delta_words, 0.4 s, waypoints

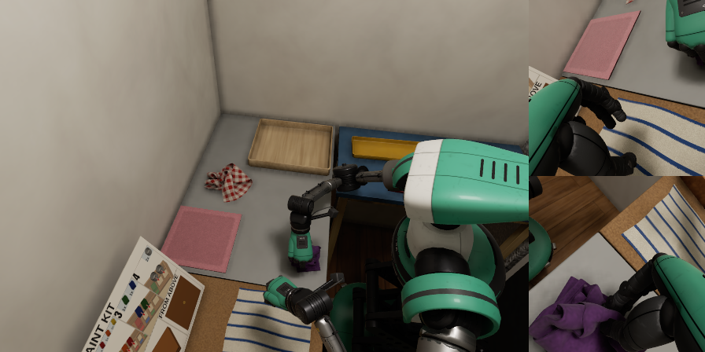R 128 1017 564, 1 98 18, 4 18 -98, 2, tips 15 32 125, 24 49 125, 6 49 126, -10 43 56, -22 42 51. L 50 912 377, 0 100 1, 63 1 -78, 36, tips 15 -21 124, 24 -73 125, 6 -73 125, -10 -40 66, -21 -39 59. Base. Camera 1861, 0 73 68, 100 0 0

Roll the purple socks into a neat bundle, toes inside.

R down 3 tipaway 0 close 2t503530488i496491496m498490494r499500502l501500501 L right 0 close 1t500500500i500500500m500499500r500500501l500500500 B500500500
